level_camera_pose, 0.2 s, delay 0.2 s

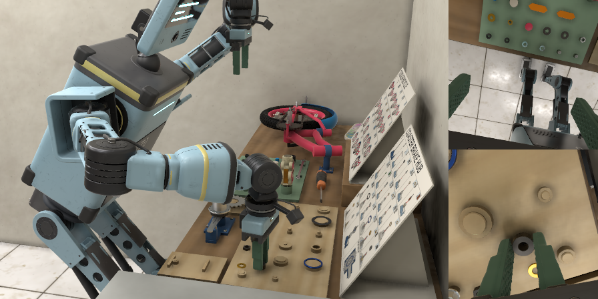R 76 597 1013, 0 100 1, -41 1 -91, 23. L 51 273 1642, 0 100 0, -25 0 -97, 110. Base. Camera 627, 0 32 95, 100 1 0
R519649503500600501459501409023 L513568660500600500475500403110 B500500500

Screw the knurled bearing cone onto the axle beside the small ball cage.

R519646503500600501459501409000
